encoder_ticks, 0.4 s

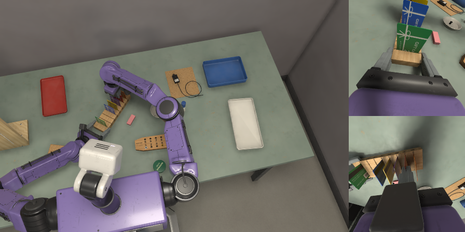R joints 95 7 70 53 -46 -93 21, 618 -47 88, 0 0 -100, 77 -64 0, 0. L joints 46 55 97 121 -7 38 51, 492 57 24, 67 -55 -50, -64 -77 0, 70. Torso joints 705. Base. Camera -140 -144 1438, 40 -10 -91, -20 -98 2
3132,2128,2848,2656,1520,987,2290,0,2574,2668,3155,3423,1969,2481,2633,70,705,0,0,2048

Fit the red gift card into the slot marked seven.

3134,2131,2848,2662,1520,987,2292,13,2575,2668,3155,3423,1971,2481,2632,58,705,0,0,2048
